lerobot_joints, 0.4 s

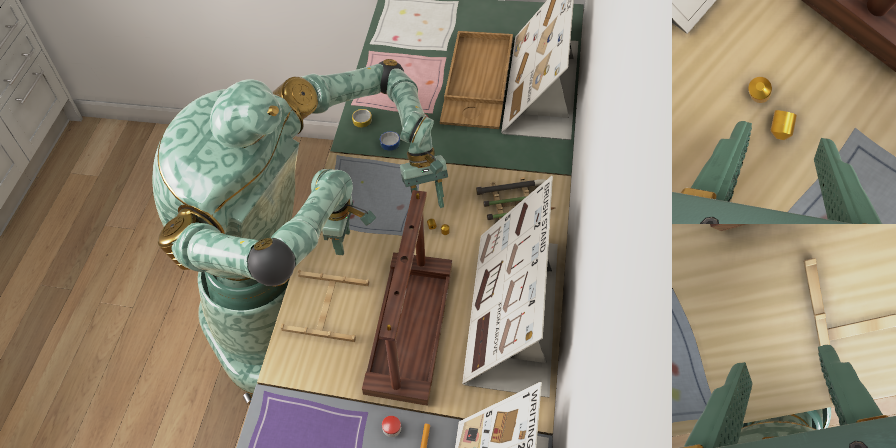R joints 133 12 -104 120 -94 83 -118, 375 -3 120, 0 1 -100, 25 -97 0, 52. L joints 64 62 -46 125 102 -92 31, 506 221 64, 30 -36 -88, -77 -64 -1, 50. Torso joints 183. Base. Camera 1034 -888 1627, -37 49 -79, 87 47 -12
{"right_j1.pos": 133.4, "right_j2.pos": 12.1, "right_j3.pos": -104.4, "right_j4.pos": 120.0, "right_j5.pos": -94.1, "right_j6.pos": 83.2, "right_j7.pos": -117.6, "right_grip.pos": 48, "left_j1.pos": 63.7, "left_j2.pos": 61.7, "left_j3.pos": -46.1, "left_j4.pos": 125.2, "left_j5.pos": 102.1, "left_j6.pos": -91.5, "left_j7.pos": 31.3, "left_grip.pos": 45, "t1.pos": 183.0, "forward.pos": 0.0, "left.pos": 0.0, "turn_left.pos": 0.0}

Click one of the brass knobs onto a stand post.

{"right_j1.pos": 133.4, "right_j2.pos": 12.1, "right_j3.pos": -104.3, "right_j4.pos": 120.0, "right_j5.pos": -94.1, "right_j6.pos": 83.2, "right_j7.pos": -117.6, "right_grip.pos": 48, "left_j1.pos": 58.8, "left_j2.pos": 57.9, "left_j3.pos": -48.0, "left_j4.pos": 122.2, "left_j5.pos": 93.6, "left_j6.pos": -87.5, "left_j7.pos": 28.7, "left_grip.pos": 45, "t1.pos": 183.0, "forward.pos": 0.3, "left.pos": -0.1, "turn_left.pos": 0.0}
